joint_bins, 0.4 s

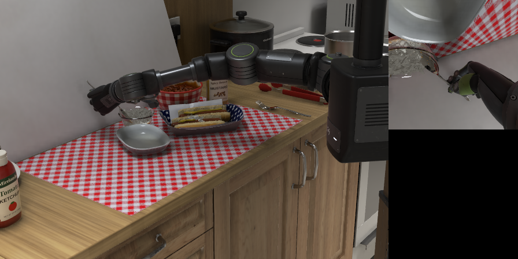R joints 94 39 68 45 37 58 145, 666 -476 106, 7 -100 -1, 76 6 -64, 0, tips 14 43 113, 29 53 110, 8 57 114, -12 48 55, -26 46 51. Torso joints 776. Camera 566 1370 712, -8 -93 -36, -100 10 -2

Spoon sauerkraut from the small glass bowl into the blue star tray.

108 76 139 33 166 118 48 0 131 129 128 128 128 128 128 127 128 128 128 128 128 128 128 128
